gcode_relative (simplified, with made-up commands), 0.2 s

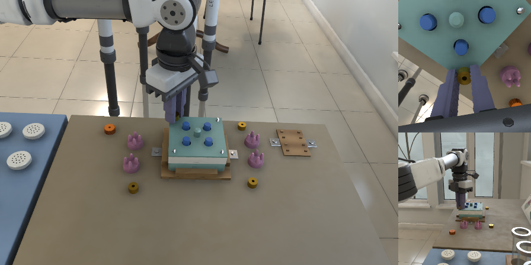R 564 294 70, -1 0 -100, 96 -28 -1, 16. Base. Camera 1017 473 489, -70 -19 -69, -34 94 8

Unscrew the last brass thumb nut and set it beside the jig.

G91 G1 X0.2 Y0.1 Z3.3 A0.0 B0.0 C0.0 S10.9
